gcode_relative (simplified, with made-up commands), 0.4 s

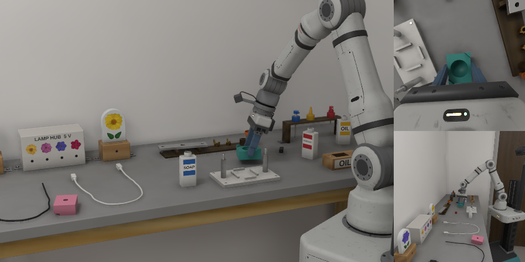R 543 -101 45, 21 24 -95, 74 -67 0, 53. Base. Camera -552 1331 613, 65 -71 -27, -74 -68 -1

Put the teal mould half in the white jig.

G91 G1 X-11.7 Y19.2 Z40.4 A-0.5 B-0.4 C-14.6 S44.0
